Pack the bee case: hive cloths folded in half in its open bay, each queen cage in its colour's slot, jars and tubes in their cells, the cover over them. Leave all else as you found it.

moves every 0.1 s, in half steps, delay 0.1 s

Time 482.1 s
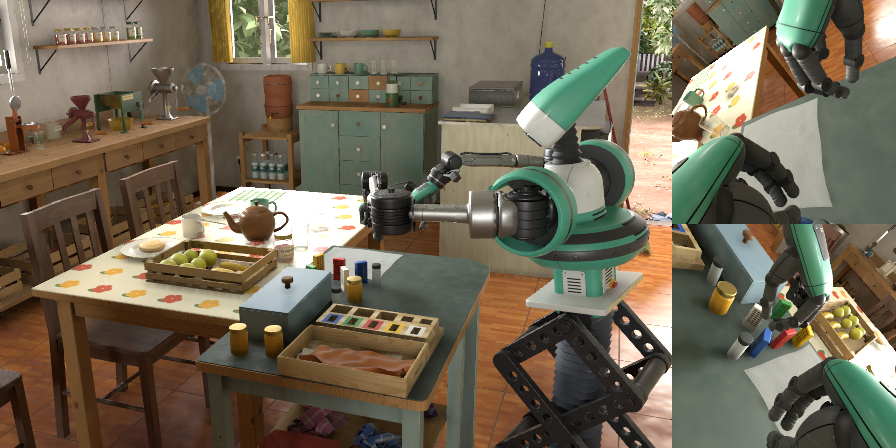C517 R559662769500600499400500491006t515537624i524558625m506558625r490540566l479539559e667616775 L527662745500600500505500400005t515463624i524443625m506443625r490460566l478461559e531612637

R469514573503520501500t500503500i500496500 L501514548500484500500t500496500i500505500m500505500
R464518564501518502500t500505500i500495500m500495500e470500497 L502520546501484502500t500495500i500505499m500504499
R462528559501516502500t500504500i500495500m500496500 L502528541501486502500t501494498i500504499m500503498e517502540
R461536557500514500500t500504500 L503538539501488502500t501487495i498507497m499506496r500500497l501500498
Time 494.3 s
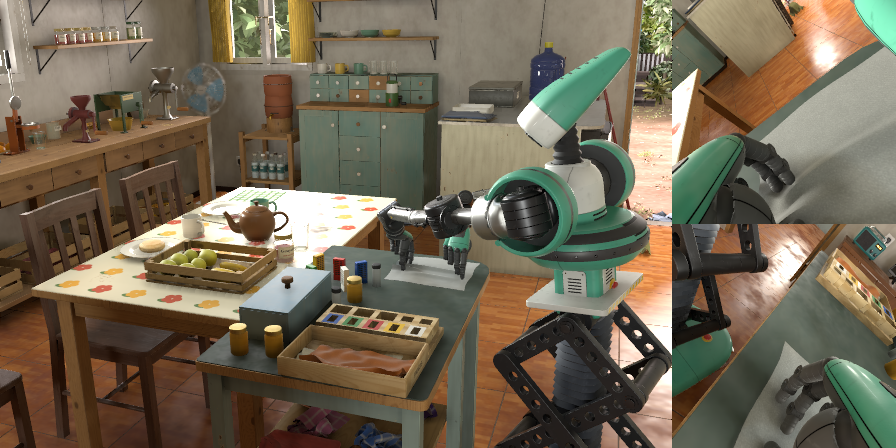C517 R593696757499600500465500406013t517535621i523575625m506550621r490540564l479540557e678625773 L550696775500600499465499406033t515475625i524428625m507427625r490460566l479461559e568628678

Rt500510497i499488498m500493498l500500498 Lt501484496i499506499m499507498r500500498l500500498
Rt500506499i500492499m500494500r500500497l500500498 Lt502476493i499510498m499510497r500500497l501500497
Rt500506499i500492499m500493499r500500497l500500498 Lt502477493i499510498m499509498
Rt498491505i501501502m500503504r500500505l500499504 Lt501486495i499509498m500507498r500500497l501499497
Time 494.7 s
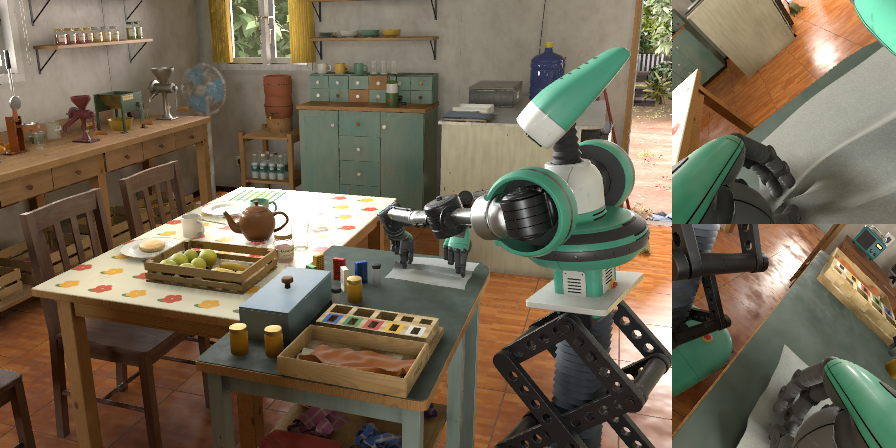C517 R593696757500600500465500406000t517541620i523565624m506545622r491540560l479540554e678625773 L550696775500600500465500406005t517455620i523434624m506436623r490460563l479461557e568628678

Rt498494504i501500501m500502503 Li499508499m500505499r500500497
Rt497497503i501505501 Lt500494498m500505499l500500498
R500500500t498502501 L500500500i500507499m500505499r500500497l500500498
Rt498503501i500504501 Lt500492497i500508498m500506499l500500498
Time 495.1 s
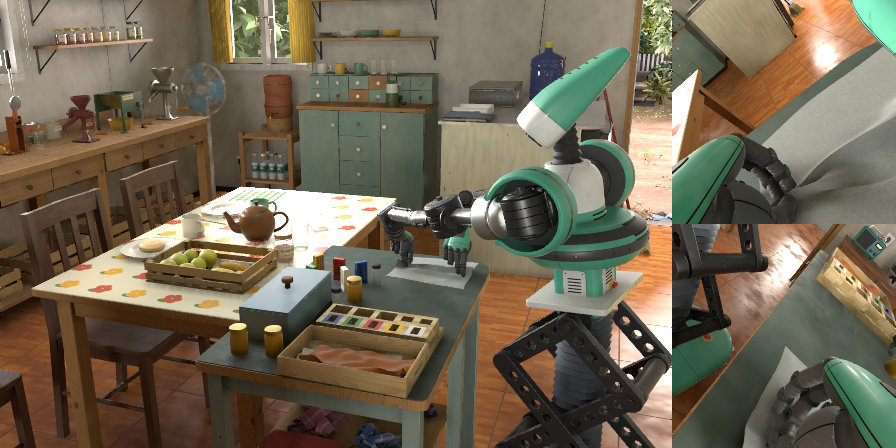C517 R593696757500600500465500406005t516537624i524567625m506547625r491540566l479539559e678625773 L550696775500600500465500406001t517453620i523437624m506438623r490460560l479460554e568628678

Rt499504500 Li500508498r500499497l500499498
Rt499505500i500501500 Lt500491497m500506498l500499498
Rt499507500 Li499508498
Lm500506498r499499499l500499499
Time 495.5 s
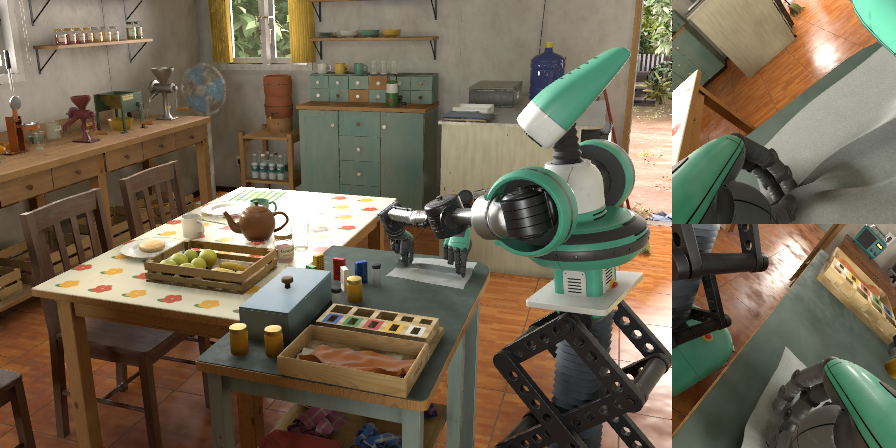C517 R593696757500600500465500406004t517539626i524569625m506547625r491540566l479539559e678625773 L550696776500600500465500406000t517453620i524438625m506439623r490459557l479459552e568628678

R499500498 Lt500490496m500507498l500499499
R499498498t499513495i499495499m499494497r499500499l500501499 Li499509497
R499494498t501522491i499489498m499490495r500500497l500500498 L498502496r500499499
R499490498t501526489i499487497m498487493r500500497l501500497 Lm499508497
